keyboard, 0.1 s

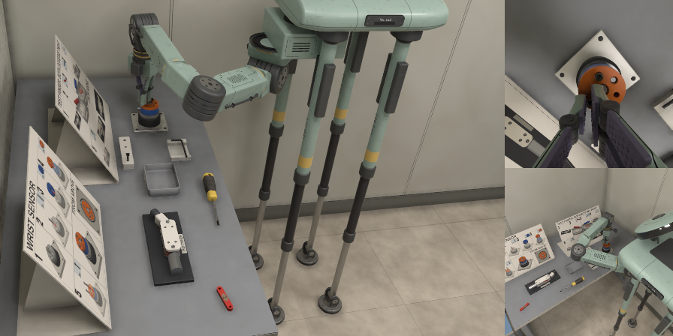R -236 976 1661, -1 100 0, 89 0 -46, 5. Base. Camera 1075, 7 59 81, 99 -11 0

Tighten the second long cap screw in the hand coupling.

> e12
